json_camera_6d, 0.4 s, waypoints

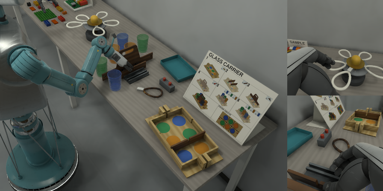R -87 -176 1608, 41 24 88, 59 66 -46, 27, tips 15 26 125, 22 68 125, 4 68 126. L -581 -552 1723, 61 72 33, -39 64 -66, 96, tips 15 12 123, 21 -106 124, 4 -106 125. Base. Camera 1086, 1 -72 -70
{"right": {"position": [-0.087, -0.176, 1.608], "rotation": [0.693, -0.709, -0.128, 0.592, 0.662, -0.460], "gripper": 0.027, "thumb": [0.015, 0.026, 0.125], "index": [0.022, 0.068, 0.125], "middle": [0.004, 0.068, 0.126]}, "left": {"position": [-0.581, -0.552, 1.723], "rotation": [0.690, -0.269, -0.671, -0.394, 0.639, -0.661], "gripper": 0.096, "thumb": [0.015, 0.012, 0.123], "index": [0.021, -0.106, 0.124], "middle": [0.004, -0.106, 0.125]}, "base": [0.000, 0.000, 0.000]}

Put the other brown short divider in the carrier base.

{"right": {"position": [-0.082, -0.155, 1.646], "rotation": [0.695, -0.708, -0.127, 0.592, 0.663, -0.459], "gripper": 0.027, "thumb": [0.015, 0.026, 0.125], "index": [0.022, 0.068, 0.125], "middle": [0.004, 0.068, 0.126]}, "left": {"position": [-0.581, -0.552, 1.723], "rotation": [0.690, -0.270, -0.671, -0.394, 0.638, -0.661], "gripper": 0.096, "thumb": [0.015, 0.012, 0.123], "index": [0.021, -0.106, 0.124], "middle": [0.004, -0.106, 0.125]}, "base": [0.000, 0.000, 0.000]}
